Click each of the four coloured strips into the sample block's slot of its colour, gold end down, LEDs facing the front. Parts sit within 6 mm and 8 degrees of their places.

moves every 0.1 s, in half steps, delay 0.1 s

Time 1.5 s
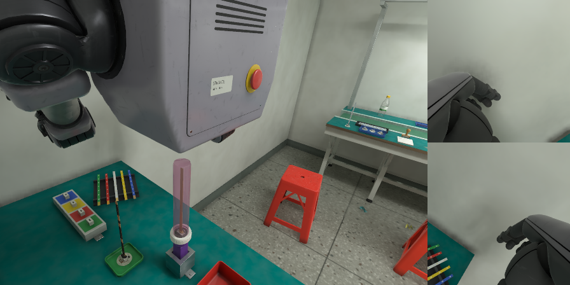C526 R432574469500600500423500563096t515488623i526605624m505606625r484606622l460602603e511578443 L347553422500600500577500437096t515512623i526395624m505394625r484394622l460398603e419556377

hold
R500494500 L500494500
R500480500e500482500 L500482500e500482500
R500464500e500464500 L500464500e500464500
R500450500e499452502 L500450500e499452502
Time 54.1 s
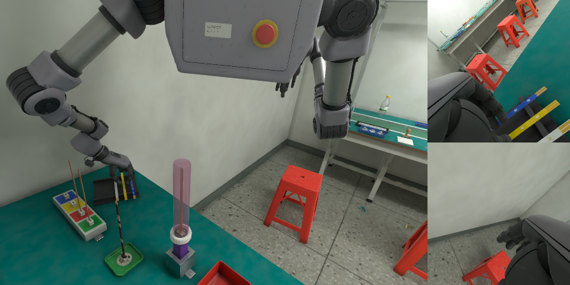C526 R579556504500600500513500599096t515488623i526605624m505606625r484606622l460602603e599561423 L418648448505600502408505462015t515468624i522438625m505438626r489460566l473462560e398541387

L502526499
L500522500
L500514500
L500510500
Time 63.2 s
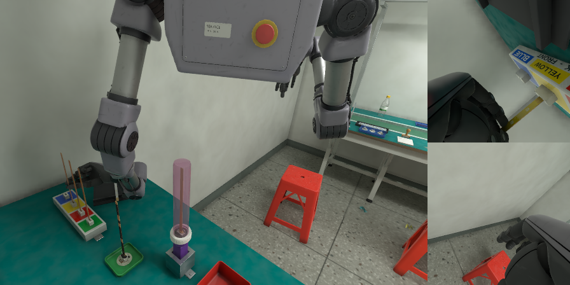C526 R579556504500600500513500599096t515488623i526605624m505606625r484606622l460602603e599561423 L385632415430500429571491430003t512462623i521444625m505445625r488457556l472460551e443565383

L504504499
L502498499t510464480
L500494500497500499500
L500494500
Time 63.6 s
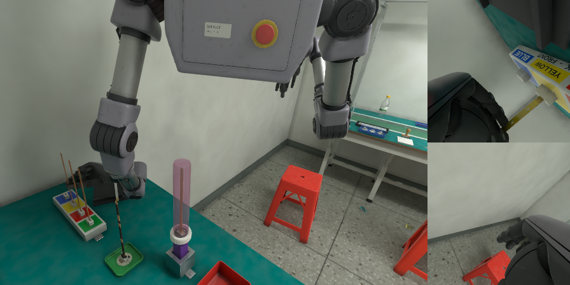C526 R579556504500600500513500599096t515488623i526605624m505606625r484606622l460602603e599561423 L385631414430500429571491430003t513462623i521444625m505445625r488457556l472460551e443565382

L500494500
hold
Lt506465481
hold
Lt504473488i499515494m500514493
Lt501490497i500505498m500505498
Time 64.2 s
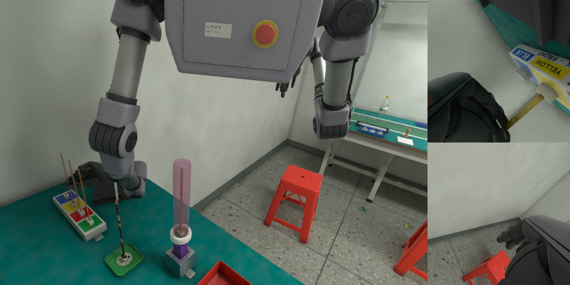C526 R580556504500600500513500599096t515488623i526605624m505606625r484606622l460602603e599561423 L385631414430500429571490430003t515462624i521443625m505445625r488457556l472460551e443565381

Lt500501500i500499500m500499500
hold
L500500500i500499500
Lt500500499m500500499
Lt500502500i500497500m500497500
Lt500503500
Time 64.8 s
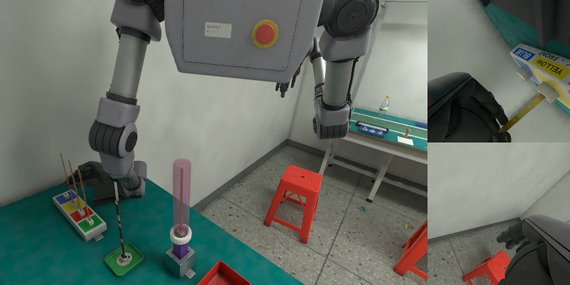C526 R580556504500600500513500599096t515488623i526605624m505606625r484606622l460602603e599561423 L385630414430500429571490430007t515465623i521441625m505443625r488457556l472460551e443565381

L501500502m500497500
L507500508i500499500m500498500r500501502l500501502
L514498517r500501505l501502505
L523496526502498493500r500501505l501502506
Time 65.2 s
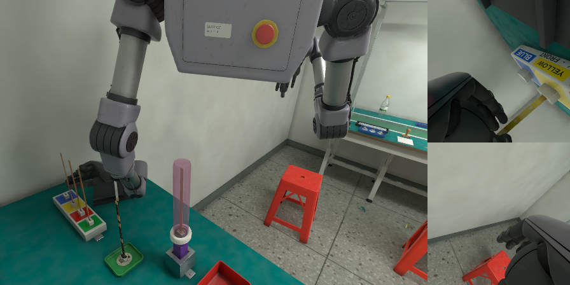C526 R579556504500600500513500599096t515488623i526605624m505606625r484606622l460602603e599561423 L386630416430500429571490430013t515467624i522439625m505439625r488457557l472460552e443565382

L530494532503496484500t500501501m500499500r500501505l500502505
L530496532504494473500r500501504l500501504
L526496529503494465500r500502504
L523496524502498461500l500500502
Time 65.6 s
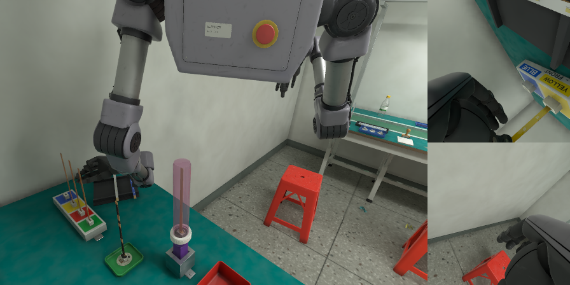C526 R580556504500600500513500599096t515488623i526605624m505606625r484606622l460602603e599561423 L392630422433511426571481432015t515468624i522438625m505438625r489459564l473463558e445565382

L520498521501500460500r500501502
L519500519500504460500
L519498519500506462500
L518498517500510462500
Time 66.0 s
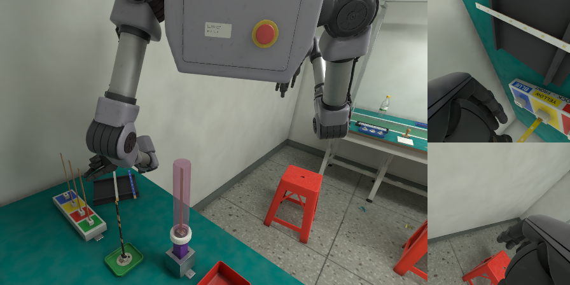C526 R579556504500600500513500599096t515488623i526605624m505606625r484606622l460602603e599561423 L397630426438530427562462431015t515468625i522438625m505438625r489460566l473463559e443563377

L518500517498514463500
L517500513496516463500
L518500515496516463500
L515500514498518467500
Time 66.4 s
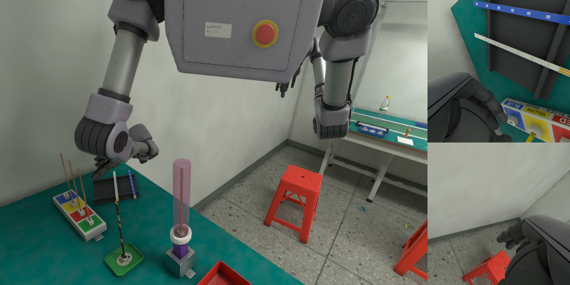C526 R580556504500600500513500599096t515488623i526605624m505606625r484606622l460602603e599561423 L401631430442546433542446427015t515468625i522438625m505438625r489460566l473463559e440560373

L515502514498522467500
L516504511496524468500
L516502511496524468500
L514502512496526470500
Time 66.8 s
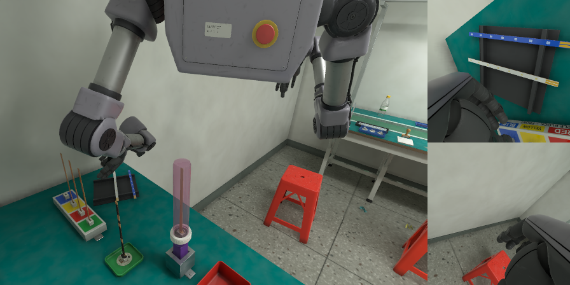C526 R579556504500600500513500599096t515488623i526605624m505606625r484606622l460602603e599561423 L404632433444557441516437424015t515468625i522438625m505438625r489460566l473463559e434557370

L514504512496526470500
L514504512495528472500
L514502512495528472500
L516504510497528472500
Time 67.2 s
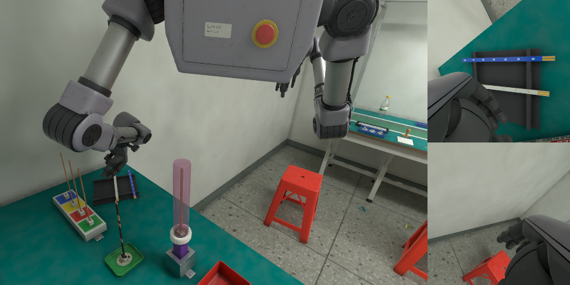C526 R579556504500600500513500599096t515488623i526605624m505606625r484606622l460602603e599561423 L408633436446567450487434426015t515468625i522438625m505438625r489460566l473463559e427554369

L514504510498528473500
L514504510498530473500
L514504512498530473500
L514506512498530473500
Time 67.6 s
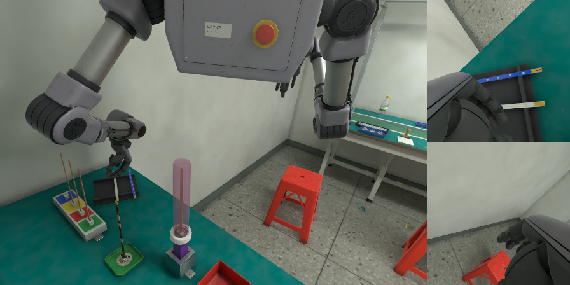C526 R580556504500600500513500599096t515488623i526605624m505606625r484606622l460602603e599561423 L411634439450576460459438433015t515468625i522438625m505438625r489460566l473463559e419550370

L514506512500530473500
L514506512501528472500
L514508512501528472500
L514508512503528472500
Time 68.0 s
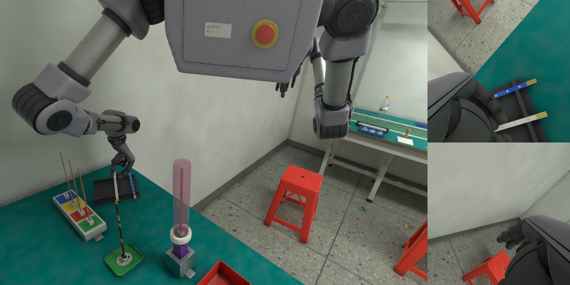C526 R579556504500600500513500599096t515488623i526605624m505606625r484606622l460602603e599561423 L415636442458586470434448446015t515468625i522438625m505438625r489460566l473463559e411546373

L515510514505526469500
L515512514506522468500
L518514515510520467500
L520516515512518467500
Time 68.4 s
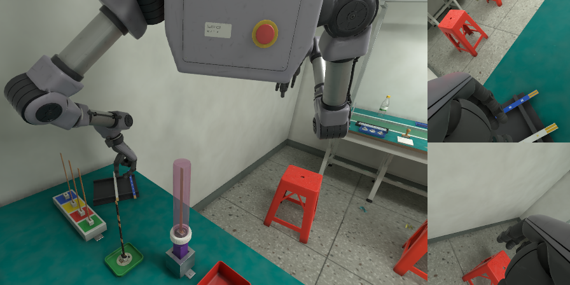C526 R579556504500600500513500599096t515488623i526605624m505606625r484606622l460602603e599561423 L419638445473594480416467458015t515468625i522438625m505438625r489460566l473463559e404543378

L518520515514514466500
L520526515518508465500
L517530513521502468500
L513530508520498477500
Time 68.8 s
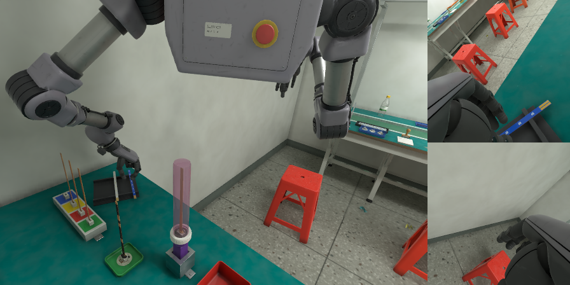C526 R579556504500600500513500599096t515488623i526605624m505606625r484606622l460602603e599561423 L423643449495600493407493464015t515468625i522438625m505438625r489460566l473463559e401542383

L508528506514498485500
L504518501508498491500
hold
L500500500
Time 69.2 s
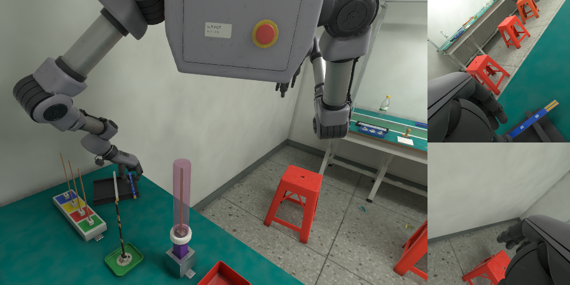C526 R579556504500600500513500599096t515488623i526605624m505606625r484606622l460602603e599561423 L425648450505600502408506462015t515468625i522438625m505438625r489460566l473463559e403545385

hold
hold
L502512499
L504524501
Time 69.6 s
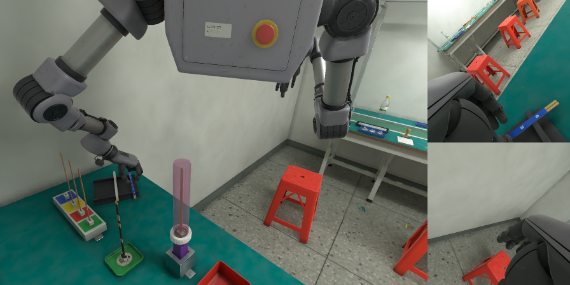C526 R579556504500600500513500599096t515488623i526605624m505606625r484606622l460602603e599561423 L425648450505600502408506462015t515468625i522438625m505438625r489460566l473463559e403545385

L504528501
L501520502
L497514499
L500510500
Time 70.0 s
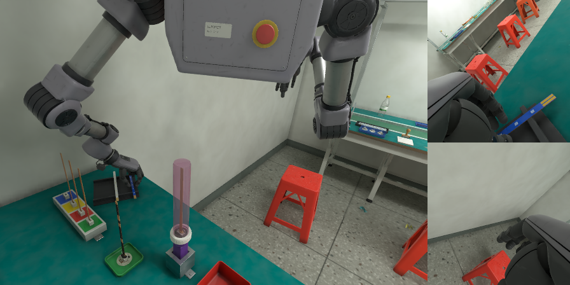C526 R579556504500600500513500599096t515488623i526605624m505606625r484606622l460602603e599561423 L426653450506600502408506462015t515468625i522438625m505438625r489460566l473463559e406549387

hold
hold
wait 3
Lt500496500i500503500m500503500
Lt500494500i500504500m500504500
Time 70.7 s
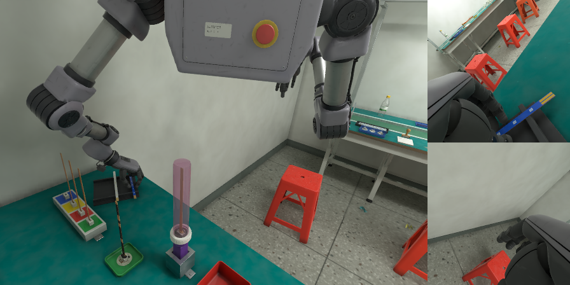C526 R579556504500600500513500599096t515488623i526605624m505606625r484606622l460602603e599561423 L426654450505600502408506462015t515468625i522438625m505438625r489460566l473463559e407550387

Li500504500m500505500
Lt500495500i500505500m500505500
Lt500500499i500501500m500502500
Lt500495498i500501499m500501499r500500499
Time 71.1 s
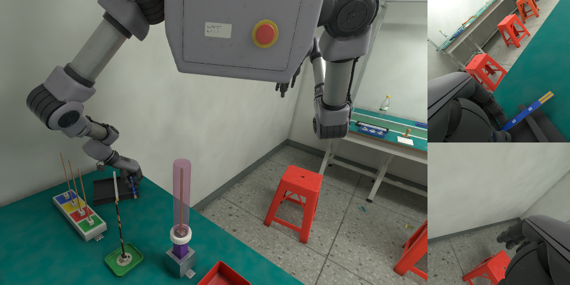C526 R579556504500600500513500599096t515488623i526605624m505606625r484606622l460602603e599561423 L426654450505600502408506462006t515464625i521442626m505443626r489460566l473463559e407550387

Lt501490496i500503498m500502498r500500497l500500498
Lt501488496i500504498m500503498
Lt501490497m500504498r500500497l500500497
Lr500500497
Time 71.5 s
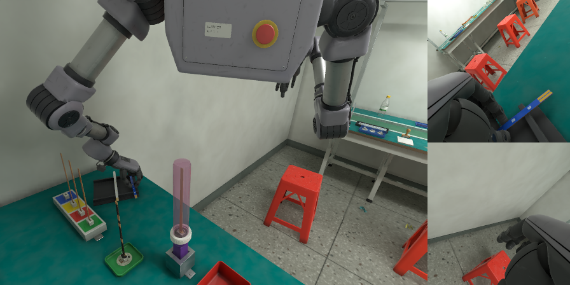C526 R579556504500600500513500599096t515488623i526605624m505606625r484606622l460602603e599561423 L426654450505600502408506462005t515462624i521442625m505442625r489460563l473463558e407550387

Li500505499l500500498
Lr500500497l500500498
hold
L499496498t501488496i499507497m500506497r500499497l500500498
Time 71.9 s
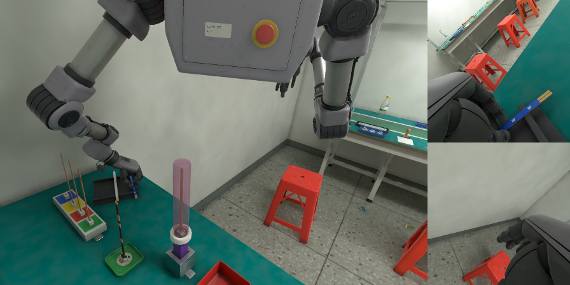C526 R579556504500600500513500599096t515488623i526605624m505606625r484606622l460602603e599561423 L426654450505600502408506462005t515462624i521442625m505443625r489460560l473463555e407550387

L499488498t502487496l500499498
L496476499497502503500r500499498l500499498
L489464499494504506500r500499498l500499498
L482456495490506514500
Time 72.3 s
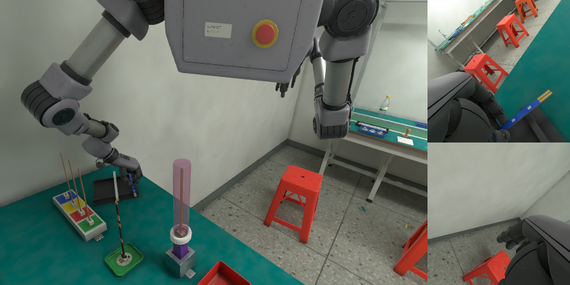C526 R579556504500600500513500599096t515488623i526605624m505606625r484606622l460602603e599561423 L425651450504600501407504463004t515462624i521442625m505443625r488459557l473462553e406548386

L473452494484508522500
L468454494482508529500r500499499l500499499
L466458492482506535500
L465466490487502536500
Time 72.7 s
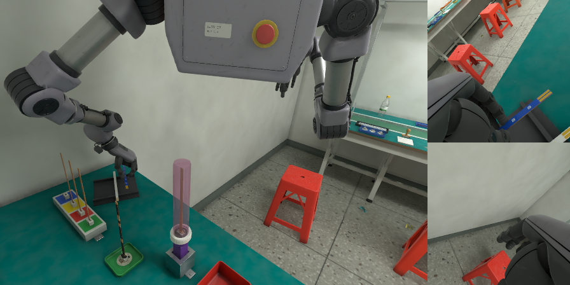C526 R579556504500600500513500599096t515488623i526605624m505606625r484606622l460602603e599561423 L419641448486599490406484468004t515462624i521442625m505443625r488458556l472461551e399541384

L467472490489496537500
L468476492491490537500
L469480489495486537500
L472482490499482534500
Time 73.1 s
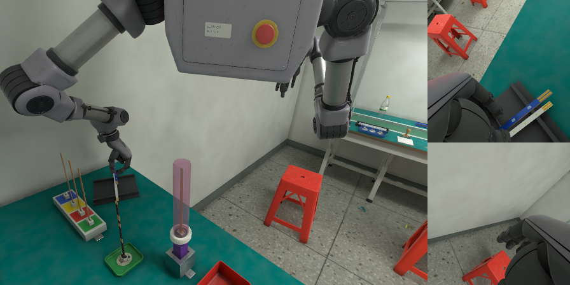C526 R579556504500600500513500599096t515488623i526605624m505606625r484606622l460602603e599561423 L411635446462590481416458467004t515462624i521442625m505443625r488457555l472461551e399539381

L472484490499480534500
L472486490500476534500
L474488492504476530500
L476490491503476528500
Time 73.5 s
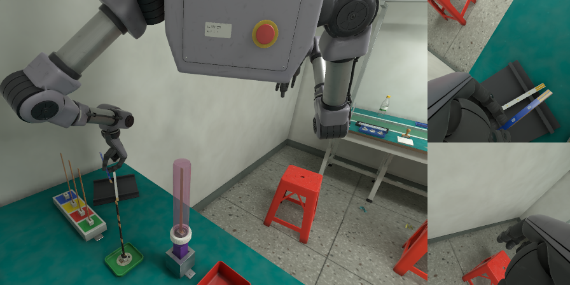C526 R580556504500600500513500599096t515488623i526605624m505606625r484606622l460602603e599561423 L404631443445579473435439455004t515462624i521442625m505443625r488457555l472461551e403541377

L477490493504474530500
L477492493506474530500
L477492493507474527500
L476492491507474527500
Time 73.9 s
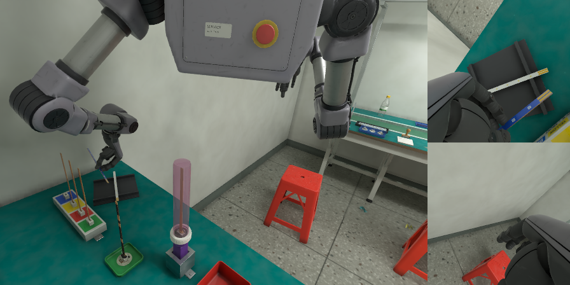C526 R580556504500600500513500599096t515488623i526605624m505606625r484606622l460602603e599561423 L398628441436568465458430442004t515462624i521442625m505443625r488457555l472461551e409545374

L477494493507474529500
L479494492507474529500
L477494493507474529500
L477494493509476529500
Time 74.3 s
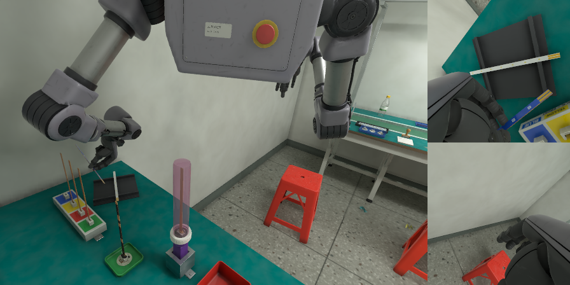C526 R579556504500600500513500599096t515488623i526605624m505606625r484606622l460602603e599561423 L393626439431555453489428432004t515462624i521442625m505443625r488457555l472461551e417550373

L477496493509476529500
L476496491507476529500
L476496491508478531500
L476498491509478533500
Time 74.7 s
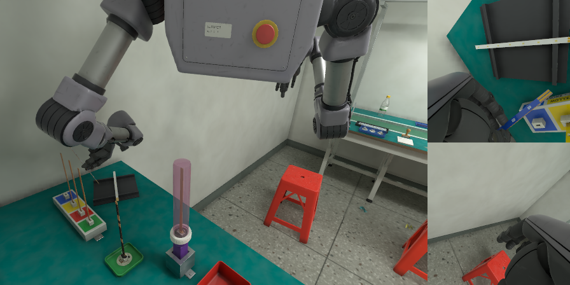C526 R579556504500600500513500599096t515488623i526605624m505606625r484606622l460602603e599561423 L388625437429545445513432428004t515462624i521442625m505443625r488457555l472461551e421553374

L478498490507480534500
L476498491507480534500
L476500491507482534500
L475500489505484534500
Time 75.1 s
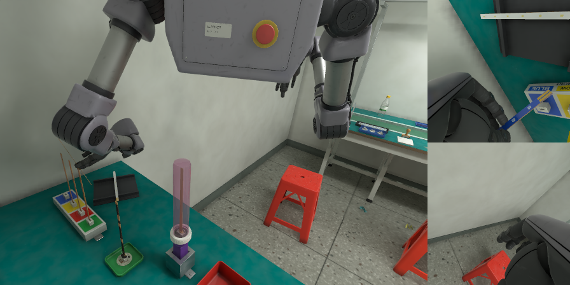C526 R579556504500600500513500599096t515488623i526605624m505606625r484606622l460602603e599561423 L382624435429529436542444429004t515462624i521442625m505443625r488457555l472461551e427558378

L475500489506486536500
L472502486504490537500
L472504484504492539500
L473506482503494535500
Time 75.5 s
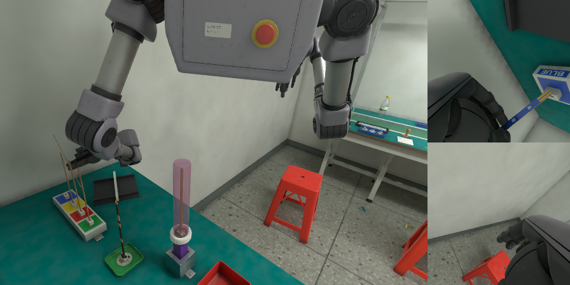C526 R579556504500600500513500599096t515488623i526605624m505606625r484606622l460602603e599561423 L377624432430515431559458431004t515462624i521442625m505443625r488457555l472461551e430561382

L470508480502496531500
L472508478502498525500
L477508480
L485506486
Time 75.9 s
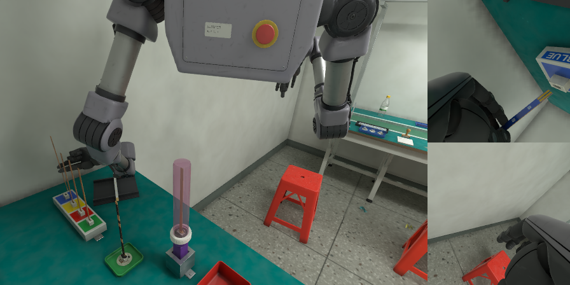C526 R579556504500600500513500599096t515488623i526605624m505606625r484606622l460602603e599561423 L372625428430502429568473432004t515462624i521442625m505443625r488457555l472461551e431563386

L494504494
hold
hold
hold
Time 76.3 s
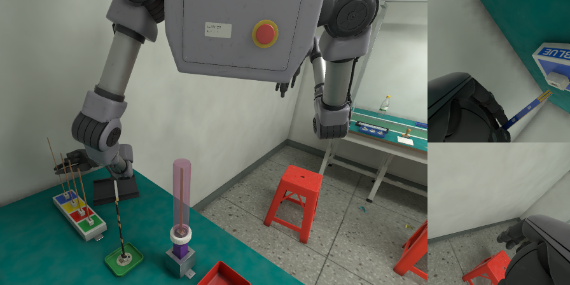C526 R580556504500600500513500599096t515488623i526605624m505606625r484606622l460602603e599561423 L370625427430502429568473432004t515462624i521442625m505443625r488457555l472461551e431563386

Lt500487496l500499500
hold
hold
L498506501500496500500
L499512503
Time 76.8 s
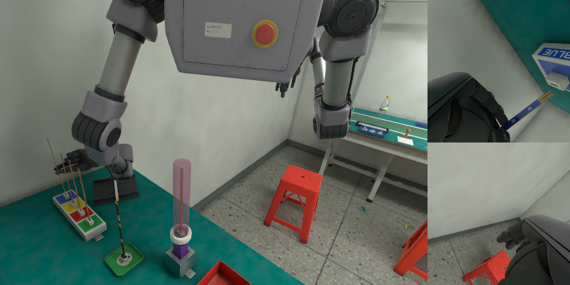C526 R579556504500600500513500599096t515488623i526605624m505606625r484606622l460602603e599561423 L370626426430502429568473432004t514462624i521442625m505443625r488457555l472460551e431563387

L501512502501496497500
L500510500
L496506501500500500500t502487495
L495502504501500504500
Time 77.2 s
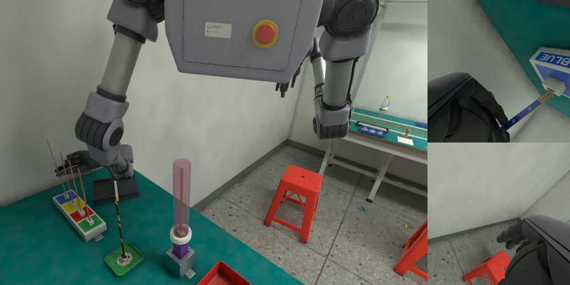C526 R579556504500600500513500599096t515488623i526605624m505606625r484606622l460602603e599561423 L370628427432503427570472434004t514462624i521442625m505443625r488457555l472460551e432564389

L502502499508500510500
L510504492513500515500
hold
L505502496504502505500
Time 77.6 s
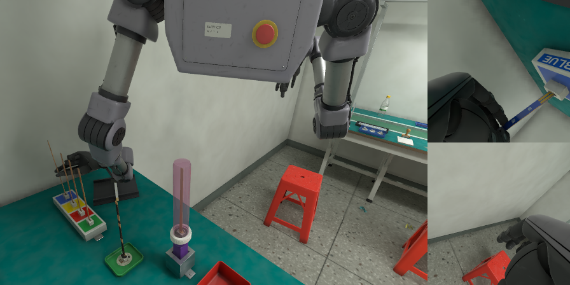C526 R579556504500600500513500599096t515488623i526605624m505606625r484606622l460602603e599561423 L370628426432502427571480433004t514462624i521442625m505443625r488457555l472460551e433564390

hold
L500500500500500500500
L500500500
hold
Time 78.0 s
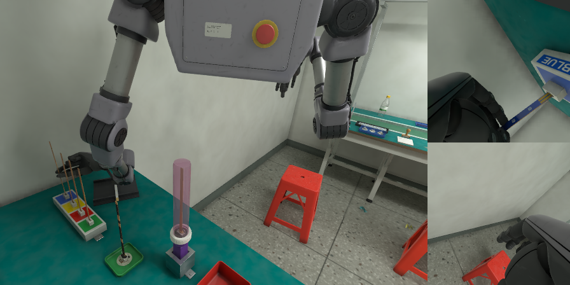C526 R580556504500600500513500599096t515488623i526605624m505606625r484606622l460602603e599561423 L371629426431502427571482432004t514462624i521442625m505443625r488457555l472460551e433565390

L501500497501500502500t503483494i499509497m500508497r500500501
L506504494504500507500t505472486i499515494m500514493
L511506490510500511500t506464480i498519491m500518490
L511508490510500511500
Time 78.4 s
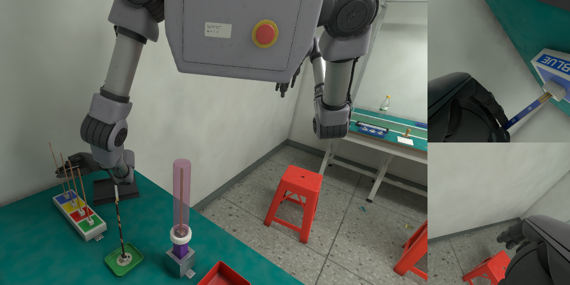C526 R579556504500600500513500599096t515488623i526605624m505606625r484606622l460602603e599561423 L372629425431501427572486432003t515461624i521443625m505443625r488457556l472460551e435565390

L508510493508500510500i498520491
L506510498
L504512499503500501500r500500499
L501512497
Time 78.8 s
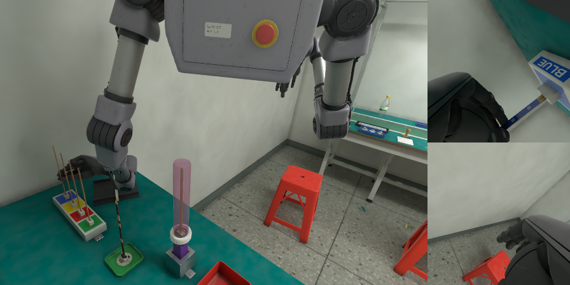C526 R579556504500600500513500599096t515488623i526605624m505606625r484606622l460602603e599561423 L373631424431500428572494431002t514460624i521443625m505443625r488457556l472460551e437566392

L503514497501500497500
L503514497
Lt509465480
L504504499
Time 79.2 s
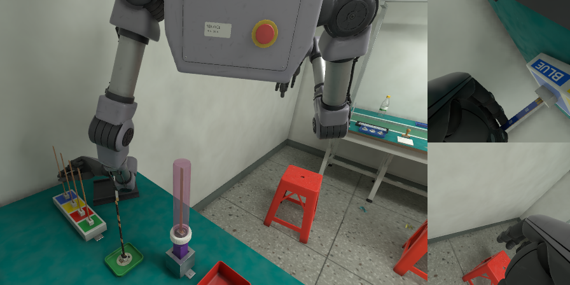C526 R579556504500600500513500599096t515488623i526605624m505606625r484606622l460602603e599561423 L373632424431501428572495431003t512460623i521443625m505443625r488457555l472460551e437566393

L502496499
L502494499
L500492500498500501500
L498494501498500501500
